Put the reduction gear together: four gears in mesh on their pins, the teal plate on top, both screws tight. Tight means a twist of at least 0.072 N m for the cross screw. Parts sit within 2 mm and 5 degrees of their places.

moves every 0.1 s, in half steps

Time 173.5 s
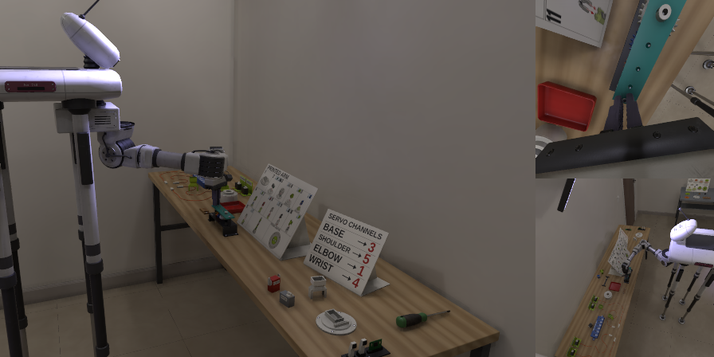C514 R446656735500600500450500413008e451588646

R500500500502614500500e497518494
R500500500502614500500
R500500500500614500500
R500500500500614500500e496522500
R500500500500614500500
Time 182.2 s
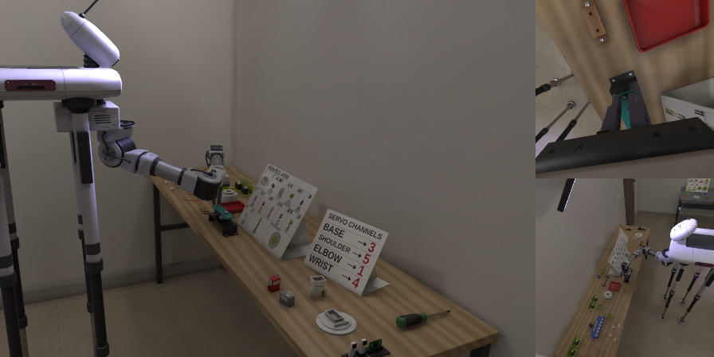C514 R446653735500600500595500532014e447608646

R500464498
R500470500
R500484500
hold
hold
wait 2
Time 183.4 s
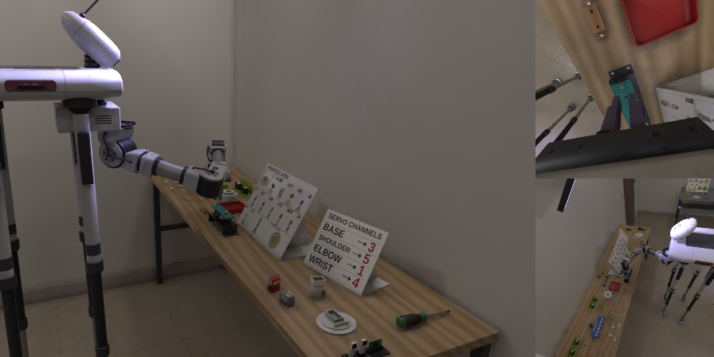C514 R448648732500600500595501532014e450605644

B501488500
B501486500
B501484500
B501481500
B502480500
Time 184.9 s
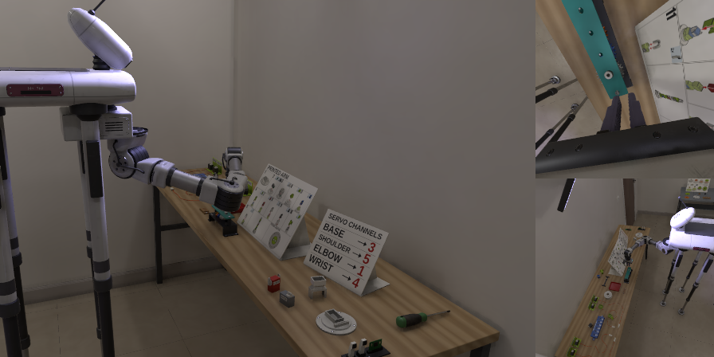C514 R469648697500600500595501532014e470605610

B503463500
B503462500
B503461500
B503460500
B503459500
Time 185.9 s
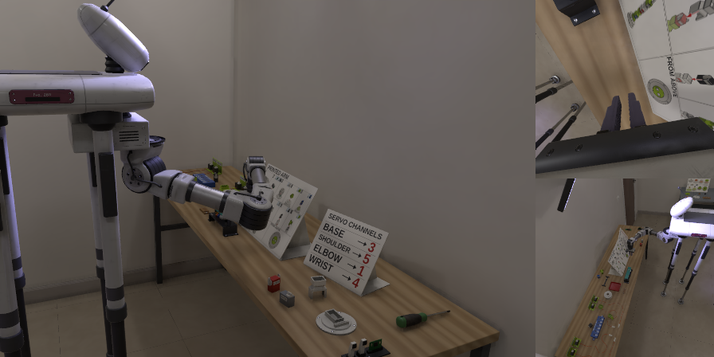C514 R492649658500600500595501532014e493605571

B503455500
B504455500
B504454500
B504454500
B503454500
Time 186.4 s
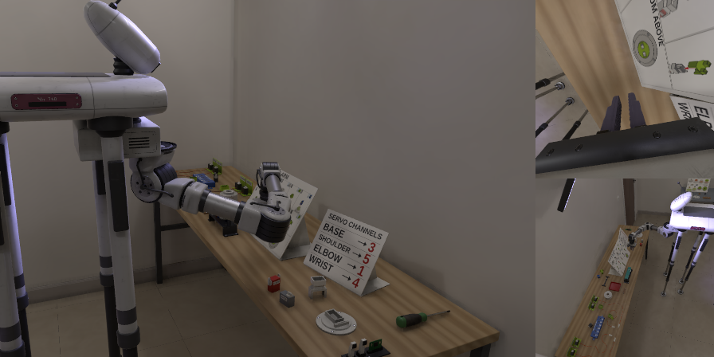C514 R505648636500600500595501532014e506605550

B503454500
B503453500
B504453500
B504454499
B504455499
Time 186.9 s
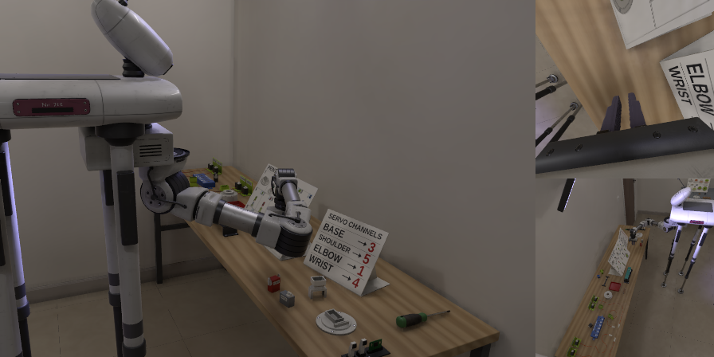C514 R518648614500600500595501531014e519605527

B503455500
B503455500
B504456500
B504456500
B503457500
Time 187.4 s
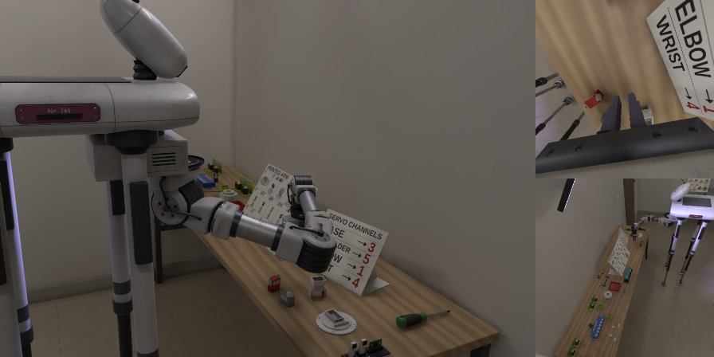C514 R531649593499600500595501531014e531605506

B503458500
B503459500
B503460500
B503461500
B503461500
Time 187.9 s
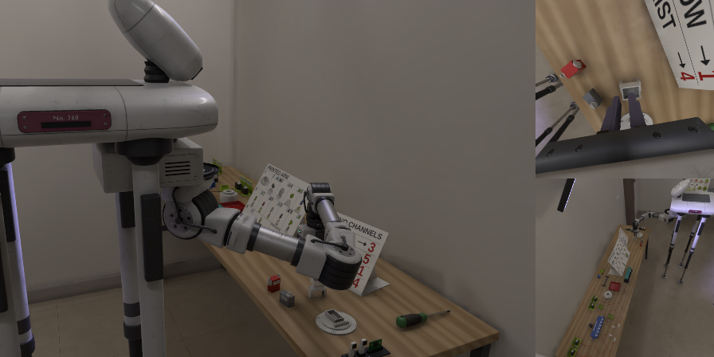C514 R542648574500600500595500531014e543605487

B503462500
B503464500
B503466500
B503467500
B502468499
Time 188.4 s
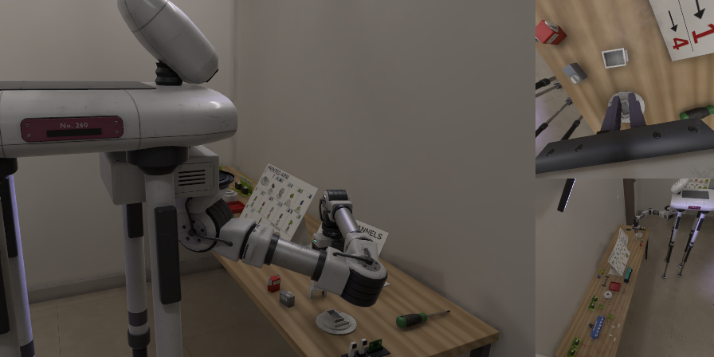C514 R551648559500600500595500531014e553605470

B502469499
B502471500
B502473500
B502475500
B502476500
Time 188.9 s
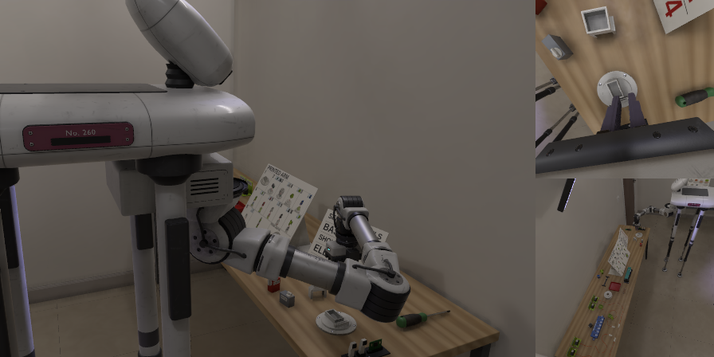C514 R560648544500600500595501531014e561605456

B502477500
B502479500
B502482500
B501484500
B501485500
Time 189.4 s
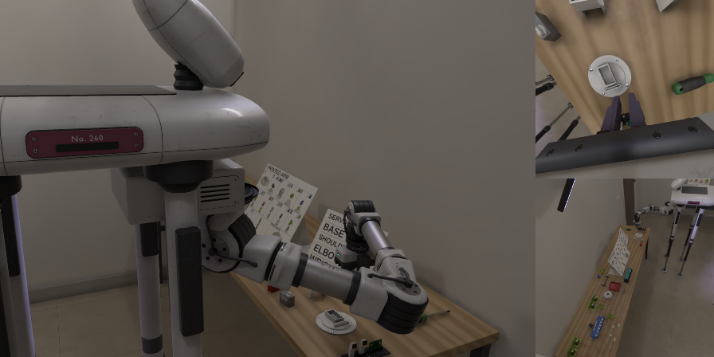C514 R565648535500600500595501531014e566605447

B501486500
B501488500
B501491500
B501493500
B500495500
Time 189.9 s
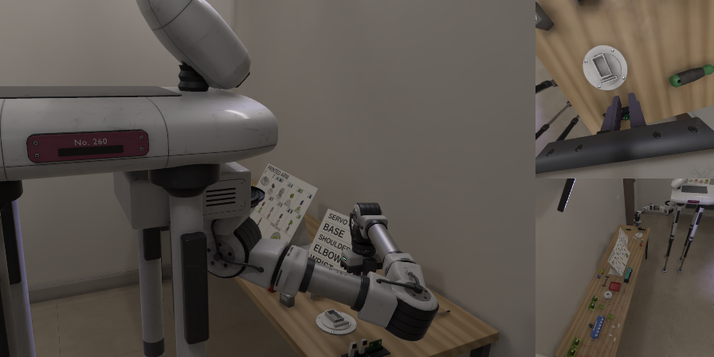C514 R568648530500600500595501531014e569605442

B500497500
hold
hold
R502494500498496498534
R506486499496488496500
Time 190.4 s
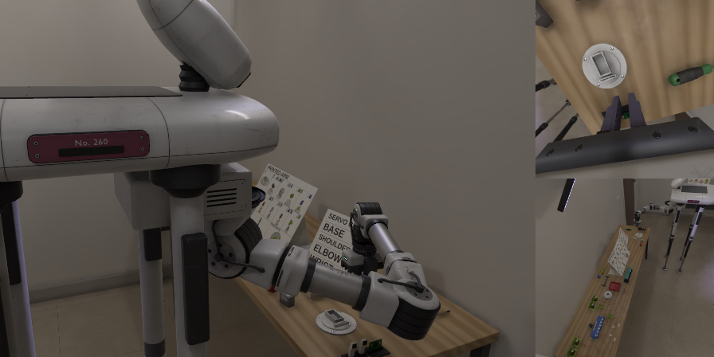C514 R568648530500600499595500532014e570604441

R514490498489474495500e514450516
R520498496483462492500e517432522
R526500495478454486500e515436526
R530500496478448484500e512428533
R532498498480446482500e508432531
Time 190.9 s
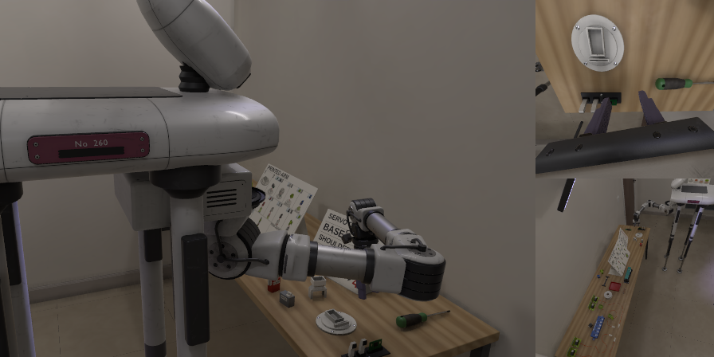C514 R575647529515598484573500568048e574588448

R532498498481446478500e505446522
R530500498483446478500
R532498502485448476500
R533496504489448473500
R531498504493446473500
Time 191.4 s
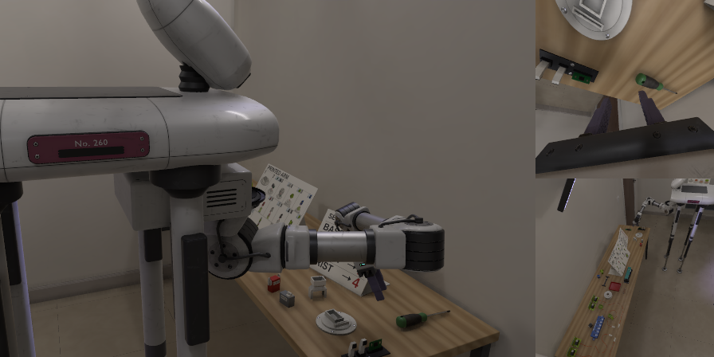C514 R584646529545588486530500595048e574576451

R531498504495446474500
R531498508497446474500
R531496508501446472500
R527496509503446471500
R525498511505448473500
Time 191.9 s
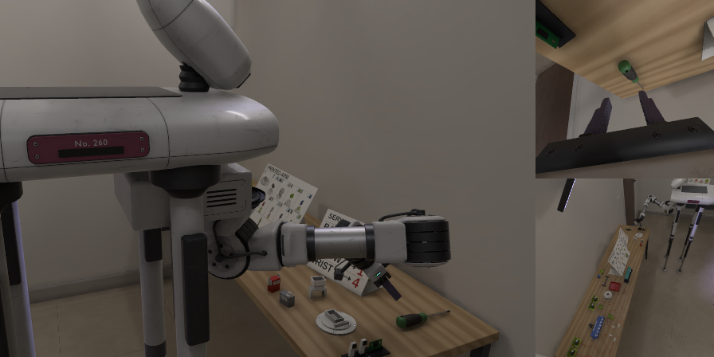C514 R592646531567573514479500598048e572570443

R522504512507454477500
R515516506506466483500
R508528503503478490500e497514478
R504532504502490496500e502518496
R502528502e502520504
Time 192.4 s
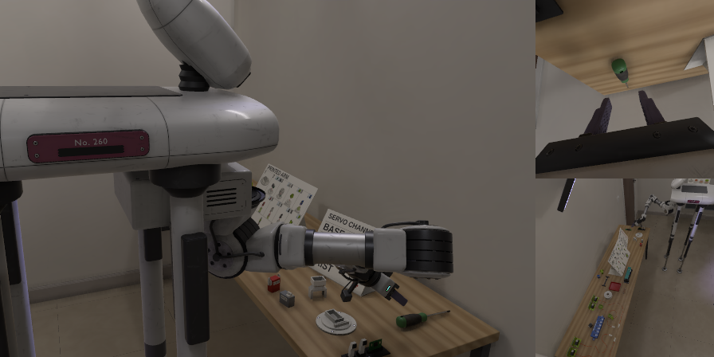C514 R595651533569565532457500590048e571572435

R500516500502500500500e500512504
Re500502500
hold
hold
hold
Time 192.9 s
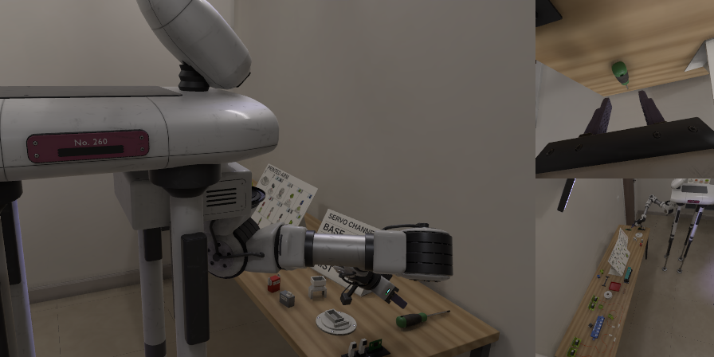C514 R595653533569564533457500590048e571573435

hold
hold
R502498500
hold
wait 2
R513510505
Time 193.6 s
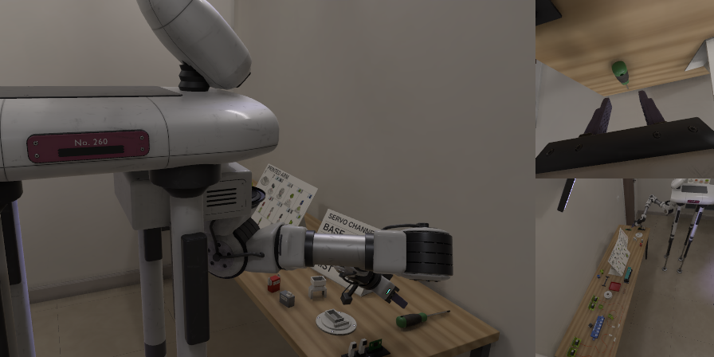C514 R596652533569564533457500590048e571573435

R525522511
R538532518
R545536521
R543536519e505524526
R536536516
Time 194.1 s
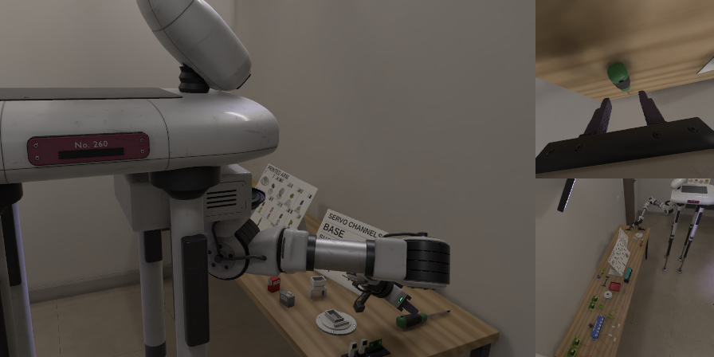C514 R607662538569564533458500591048e572579440

R525532511
R515528506
R509530505
R508532503
R506530501e499520510
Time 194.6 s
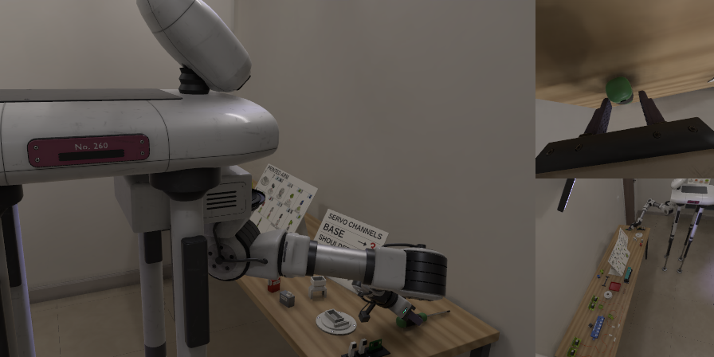C514 R610670539569564533457500591048e573586442

R504524502e501510510
R500514502e501506506
Re500504500
hold
hold
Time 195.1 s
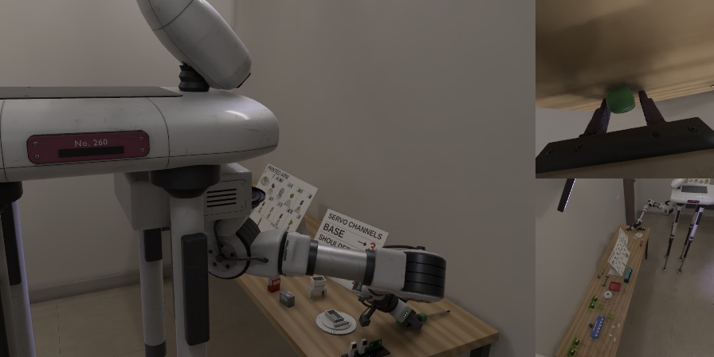C514 R611673539569564533457500590048e573588443

R500500500500500500460
R500500500500500500460
R500500500500500500460
R500500500500500500460
R500500500500500500467
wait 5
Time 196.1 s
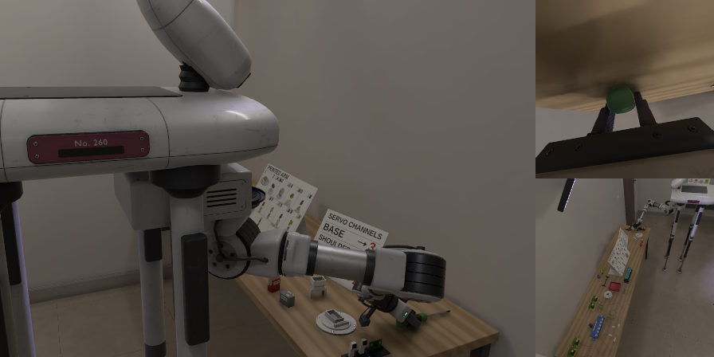C514 R611673539569564533457500590033e573588443

R500482500
R498462498
R496438496
R494424497
R496416498e497430488
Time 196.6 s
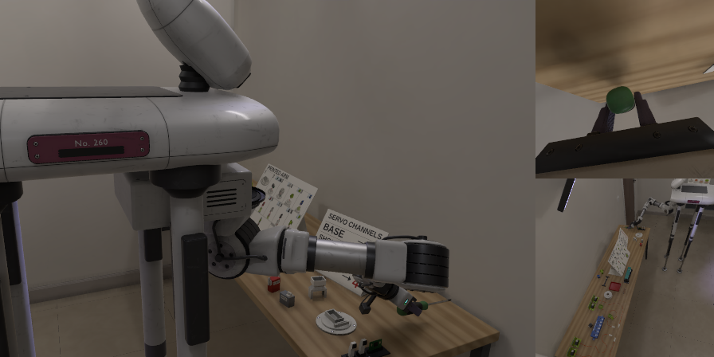C514 R610661539569564533457500590033e573580440

R496412498e493426495
R498404500e489426491
R502400500e485428490
R504394500e480424488
R504394502e480436484
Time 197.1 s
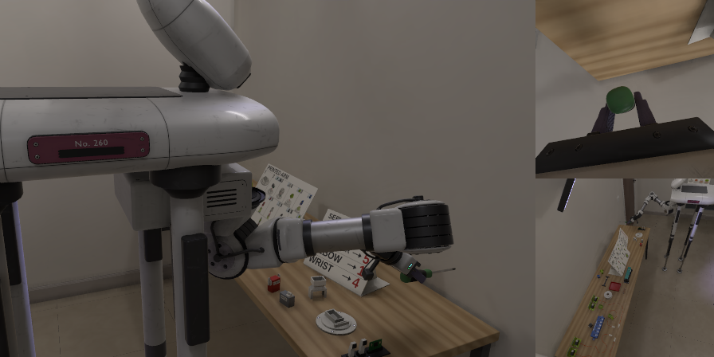C514 R609634539569564533457500591033e569559437

R504394504e483462478
R504394504e489488473
R504394502e491494475
R504396502500502498500e496502482
R504406502e495494491
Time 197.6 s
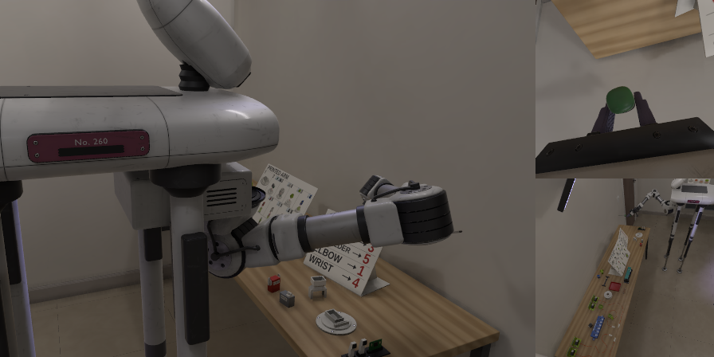C514 R610605539569564532458500591033e566554431

R504422500e491480495
R504440500e496492496
R502462502e504514498
R502484502e506518499
R502494502
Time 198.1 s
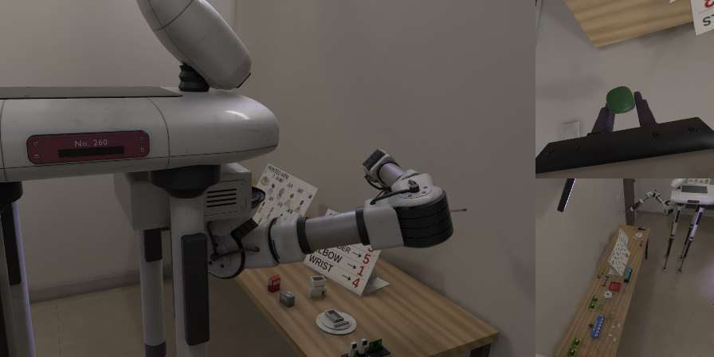C514 R611591539569564532458500591033e566554430

R500498500
hold
hold
hold
hold
B500502500
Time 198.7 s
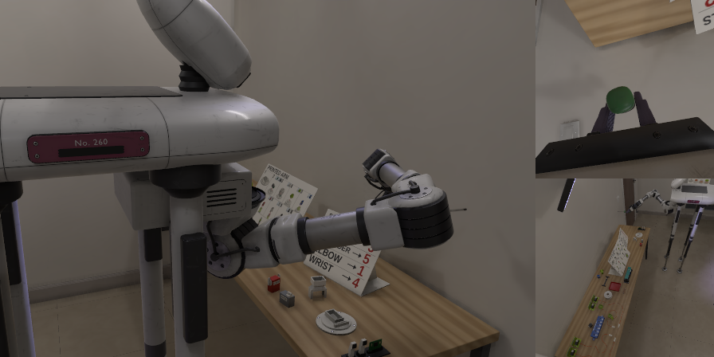C514 R611591539570564532458500591033e566554430

B499505500
B499507500
B499509500
B499512500
B499514500
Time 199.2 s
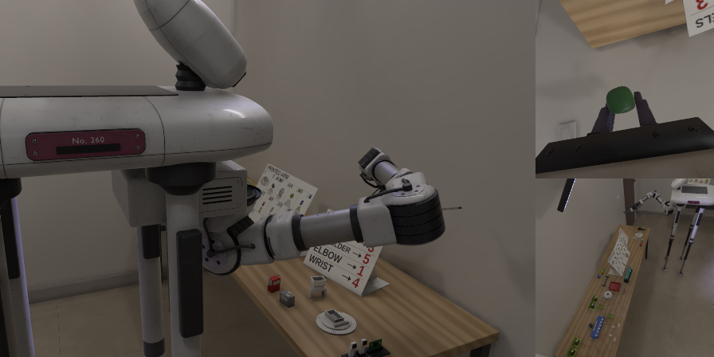C514 R609591543570564532458500591033e563554434

B498516500
B498519500
B498521500
B498523500
B497525500
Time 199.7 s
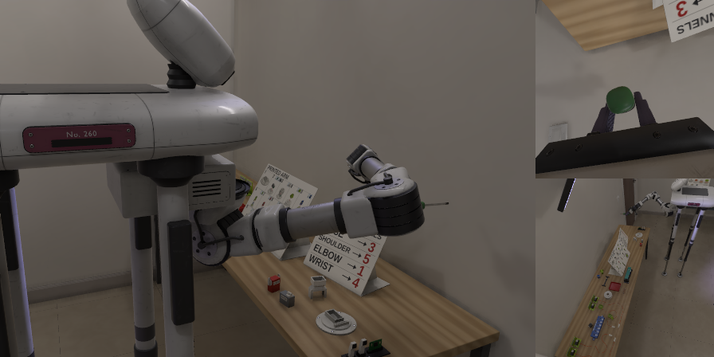C514 R602591553570564532458500591033e558554443

B497527500
B497528500
B497530500
B496532500
B496534500
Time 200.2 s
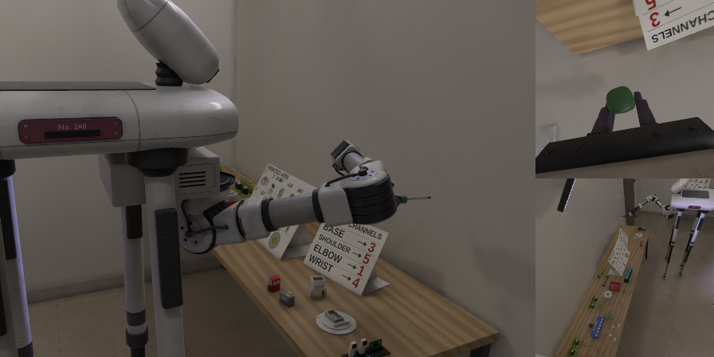C514 R593591567570564532458500591033e549554457

B496536500
B496537500
B496539500
B496540500
B496541499
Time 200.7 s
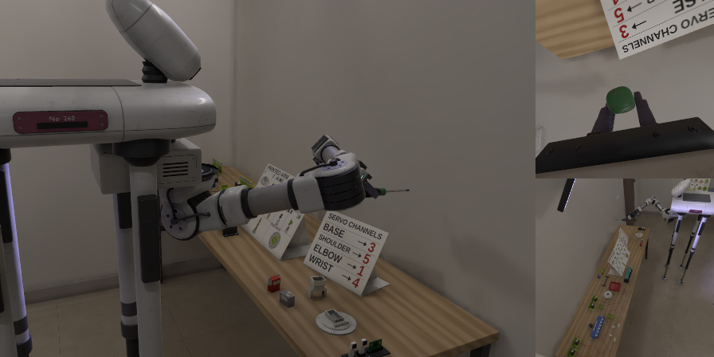C514 R582591585570564532458500591033e538554474

B495541499
B495542500
B495544500
B495545500
B495545500
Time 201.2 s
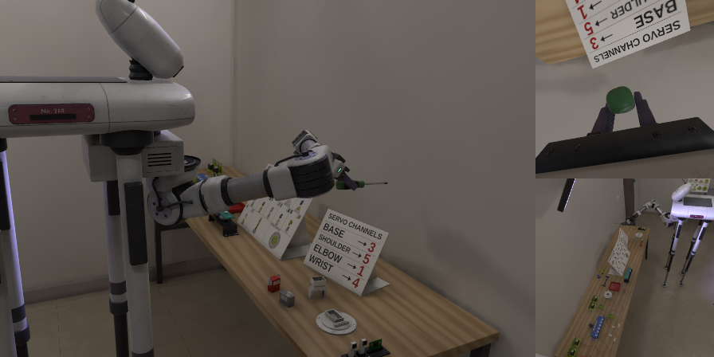C514 R569591605570564532458500591033e525554494

B496545500
B496545500
B495546500
B495546500
B495546500
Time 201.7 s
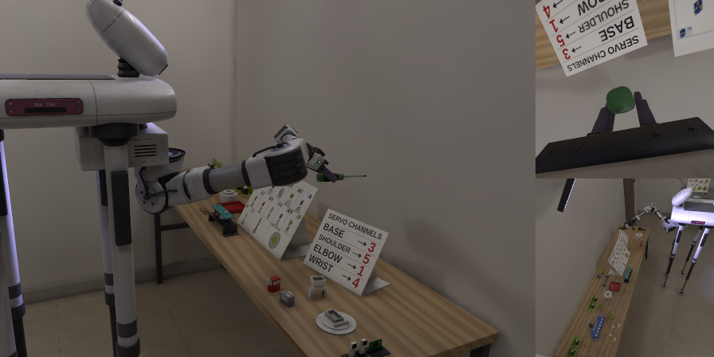C514 R556591627570564532458500591033e512554516

B495545500
B495545500
B495545500
B495545500
B495544500
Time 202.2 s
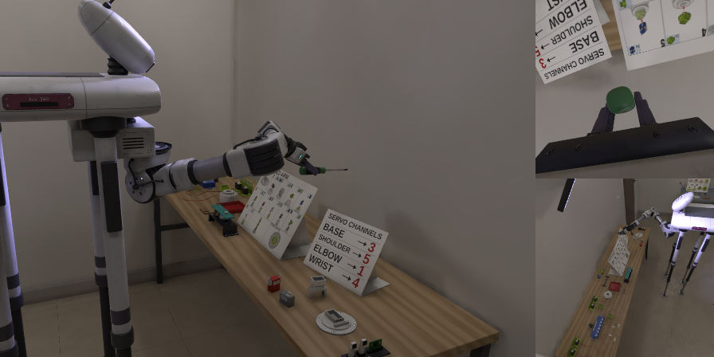C514 R543591648570564532458500591033e499554537

B495542500
B496541500
B496541500
B496540500
B496538500
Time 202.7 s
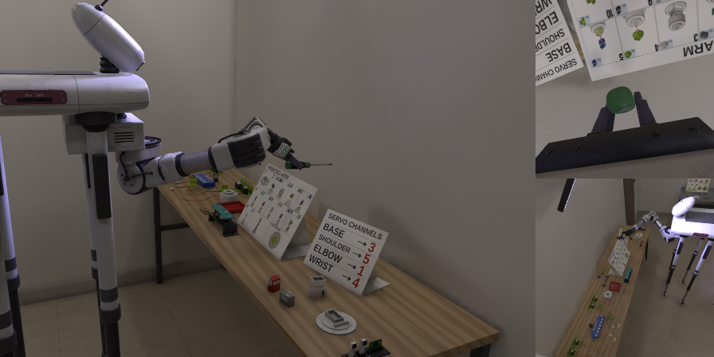C514 R531591667570564532458500591033e487554556

B496537500
B496536499
B496534499
B496532500
B497530500
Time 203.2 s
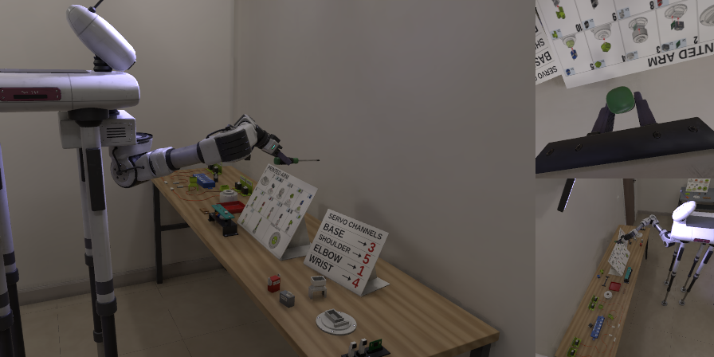C514 R521591683570564532458500591033e476554572

B497529500
B497527500
B497525500
B498523500
B498521500
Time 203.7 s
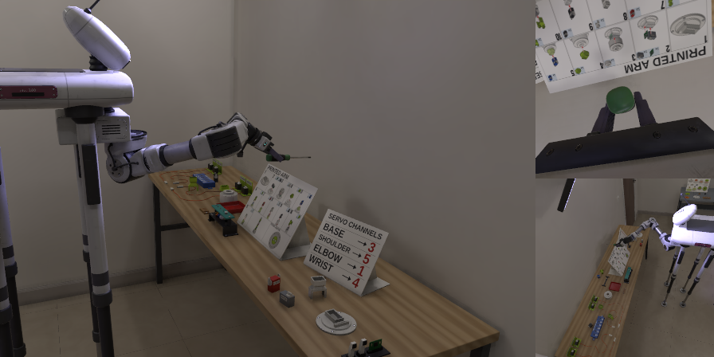C514 R513591694570564532458500591033e469554585

B498518500
B498516500
B498514500
B499512500
B499509500
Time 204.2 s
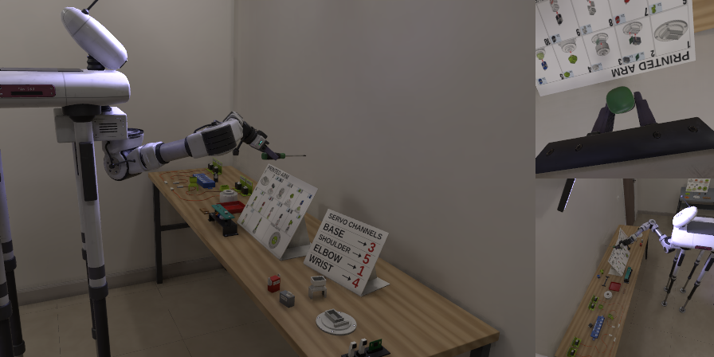C514 R509591701570564532458500591033e464554592

B499507500
B499505500
hold
hold
hold
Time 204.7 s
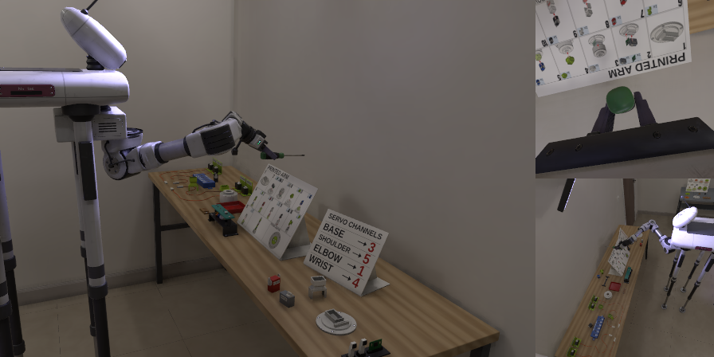C514 R508591703570564532458500591033e463554594

R489488507498496502500
R476474517498490504500
R461458527497484506500
R447450532493478511500
R433448542488472518500e506490536
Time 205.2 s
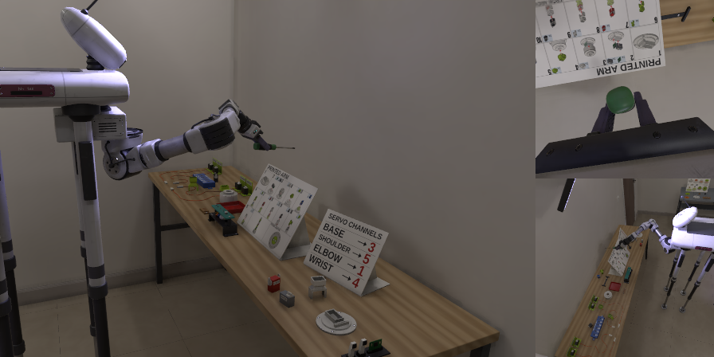C514 R498582709560571538446501584033e462550596

R421454550481468524500e517506554
R417474548474468531500e515498573
R417492546468468534500e510488585
R418508542464468535500
R420522538460470535500
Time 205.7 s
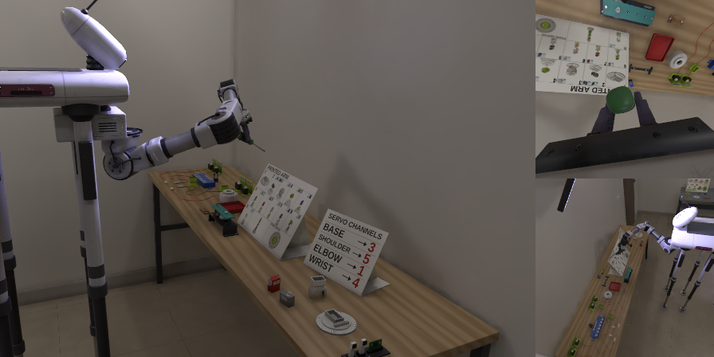C514 R476578721523593527423501563033e465549616

R425536533456472533500
R431548530451474532500
R437556526449476530500e483508615
R440562523449476526500
R442566521449478524500e468520617
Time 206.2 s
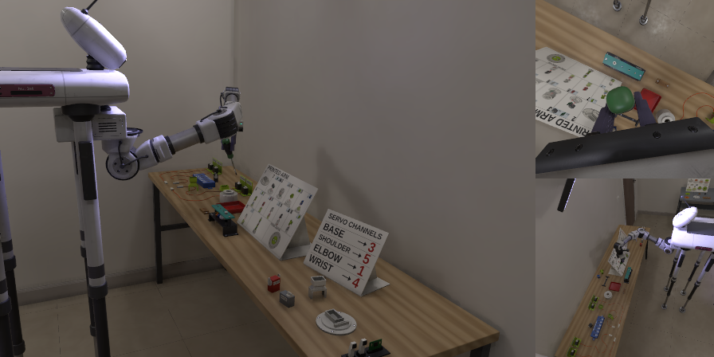C514 R458593729493598482409501542033e462551647

R446570519448480522500e457516614
R454566516452482518500e450512607
R459562513456482515500e437498600
R471554509469488510500e445492577
R485542508482494504500e463502549
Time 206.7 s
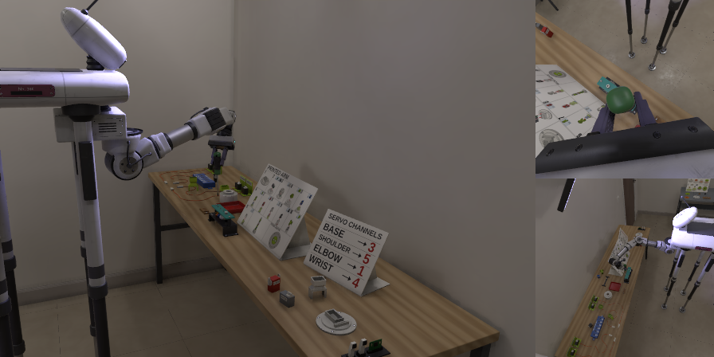C514 R447610733484582445404500528033e448553675

R494536503492496503500e485510526
R498530500
R500520500500500500500
hold
hold
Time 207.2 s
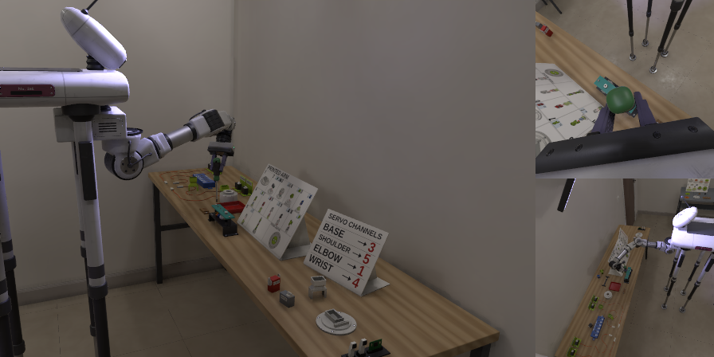C514 R446615733484580443404500527033e446555678

hold
hold
R498506500
R496512500
R496514498
R498512498502500500500
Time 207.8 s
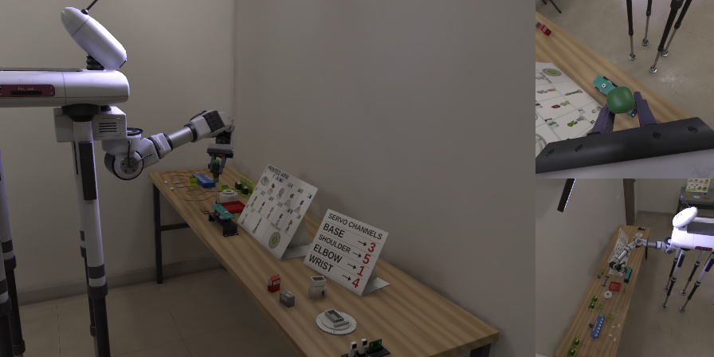C514 R445618733484581443404500527033e447556678

R500510500
R500510502
hold
hold
hold
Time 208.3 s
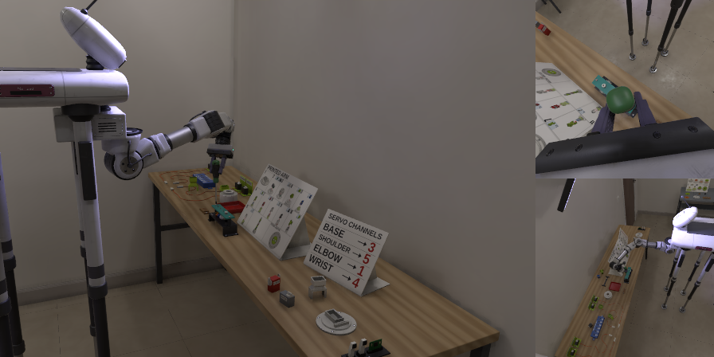C514 R445618733484581443404500527033e447556678

R500510500502512500500
R498510500502526500500
R498510500502536500500
R498508502500540500500
R498508502500542500500
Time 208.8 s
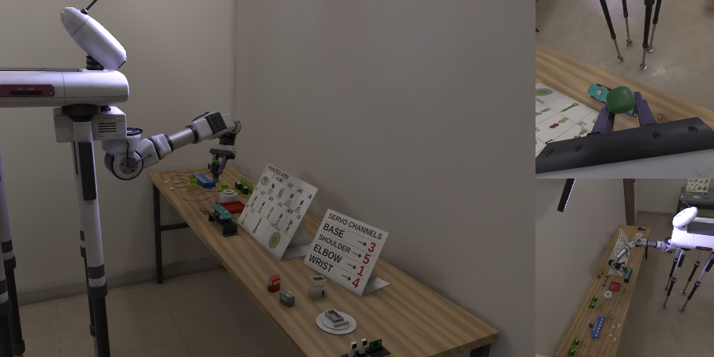C514 R445618733469581450415500553033e449557675

R498508502502544500500
R496508502502544500500
R496508502500542500500
R498506502500542500500
R498506502500542500500e516486466
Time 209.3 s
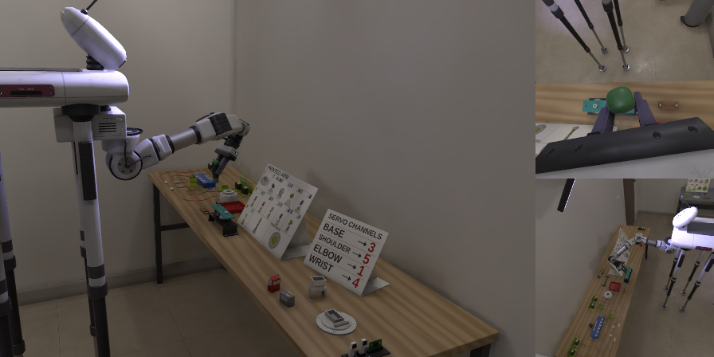C514 R445618734452581467442499582033e455556667

R498504500500534500500
R498502500498524500500
R498502500498514500500
hold
R500502498498500500500
hold
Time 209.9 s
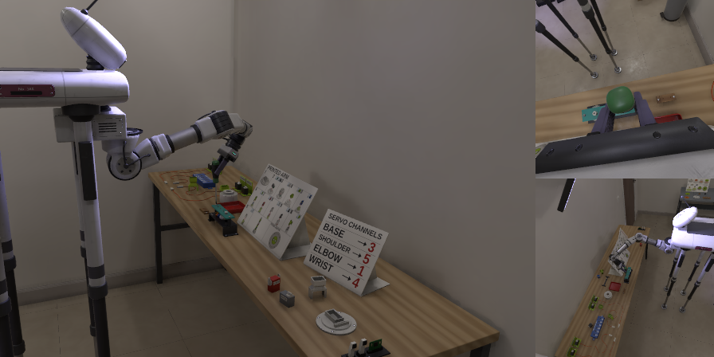C514 R444618734447581475456499590033e457554662

R500502498498502500500
R500502500498512500500
R498502500498524500500
R498502500498534500500
R498502502498540500500e517496460
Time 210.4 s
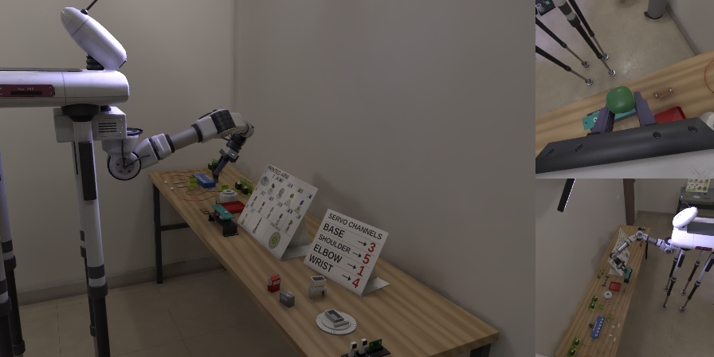C514 R444618734443581486475499597033e459552658

R500502502498542500500e521502453
R500502502498542500500
R500502500498534500500
R498502500498524500500e509500473
R500502500496514500500
